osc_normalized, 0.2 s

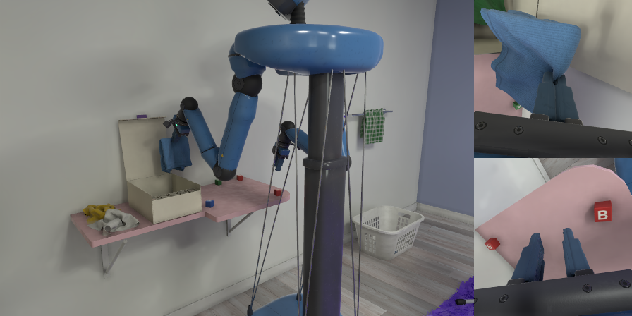R 359 -191 139, 34 0 -94, -88 34 -32, 28. L 544 302 317, 68 0 -73, 73 0 68, 4. Base. Camera -900 1022 556, 78 -59 -21, -60 -80 -1

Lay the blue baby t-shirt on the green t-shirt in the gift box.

[0.000, 0.000, 0.000, 0.000, 0.000, 0.000, 0.40, 0.051, 0.183, -0.012, -0.002, -0.022, -0.004, 0.95, 0.000, 0.000, 0.000]
